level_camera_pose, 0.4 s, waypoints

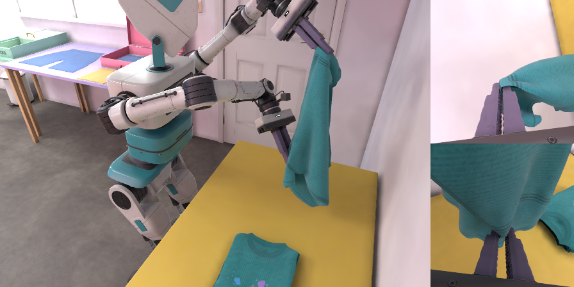R 244 605 834, 34 72 -61, -87 0 -49, 11. L 289 241 814, 52 49 -70, -49 84 23, 4. Base. Camera 811, -1 54 84, 100 1 0
R561651458534572439413500451011 L572560454552549430451584523004 B500500500

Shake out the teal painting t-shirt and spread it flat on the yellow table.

R562652458534572439413500451010 L572560454552549430451584522006
